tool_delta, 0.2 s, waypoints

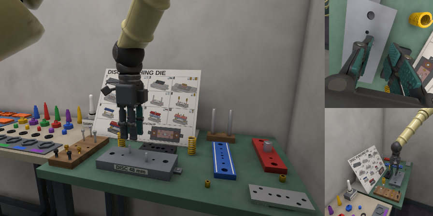R -93 218 579, 0 100 1, 30 -1 95, 32. Base. Camera 1114, 0 24 97, 100 0 0

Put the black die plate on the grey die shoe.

R466531509500500500534 B500500500
